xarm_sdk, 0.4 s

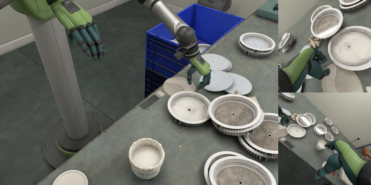R 477 -201 356, 0 0 -100, 100 0 0, 96, tips 15 -12 123, 21 106 124, 4 106 125, -13 107 122, -28 104 102. L 702 173 51, -13 -1 -99, -99 -8 13, 28, tips 15 -26 124, 21 -68 125, 4 -68 126, -12 -69 122, -28 -71 109. Camera 930 -591 718, -41 60 -69, 83 56 0
right.set_servo_cartesian([476.6, -201.0, 356.0, 180.0, 0.0, 90.0])
right.set_gripper_position(850)
right.move_thumb(14.9, -12.0, 123.1)
right.move_index(21.1, 105.6, 124.2)
right.move_middle(3.9, 106.3, 125.3)
right.move_ring(-12.6, 106.7, 121.6)
right.move_little(-28.2, 104.3, 102.2)
left.set_servo_cartesian([701.8, 173.0, 51.2, 172.8, 0.1, -85.3])
left.set_gripper_position(245)
left.move_thumb(15.0, -25.7, 124.3)
left.move_index(21.0, -68.4, 125.4)
left.move_middle(4.1, -68.4, 125.7)
left.move_ring(-12.4, -68.8, 121.6)
left.move_little(-27.6, -71.3, 109.2)

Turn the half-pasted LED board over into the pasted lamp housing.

right.set_servo_cartesian([476.8, -201.3, 355.9, 180.0, 0.0, 90.0])
left.set_servo_cartesian([704.7, 173.3, 36.9, 172.9, 0.2, -85.2])
left.set_gripper_position(247)
left.move_thumb(15.1, -25.4, 124.3)
left.move_index(20.9, -68.6, 125.4)
left.move_middle(4.1, -68.4, 126.2)
left.move_ring(-12.5, -68.5, 121.7)
left.move_little(-27.6, -71.1, 109.2)
